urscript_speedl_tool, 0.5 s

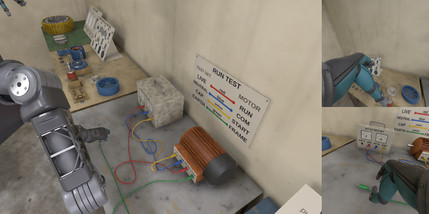R -318 796 687, -17 91 39, 91 -1 42, 12, tips 17 28 106, 17 66 108, 6 43 74, -10 40 66. L -751 279 1121, 51 86 7, -24 22 -95, 96, tips 15 12 123, 21 -106 124, 4 -106 125, -13 -107 122. Base. Camera 840, 0 65 76, 100 0 0

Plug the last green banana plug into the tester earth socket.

speedl(in_tool([0.019, 0.005, 0.092, 0.02, 0.00, -0.05]), a=5) # right
rq_move(222) # right
set_thumb([0.000, 0.000, 0.000]) # right
set_index([0.000, 0.000, 0.000]) # right
set_middle([0.000, 0.000, 0.000]) # right
set_ring([0.000, 0.000, 0.000]) # right
speedl(in_tool([0.000, 0.000, 0.000, 0.00, 0.00, 0.00]), a=5) # left
rq_move(0) # left
set_thumb([0.000, 0.000, 0.000]) # left
set_index([0.000, 0.000, 0.000]) # left
set_middle([0.000, 0.000, 0.000]) # left
set_ring([0.000, 0.000, 0.000]) # left
set_base([0.000, 0.000, 0.000])
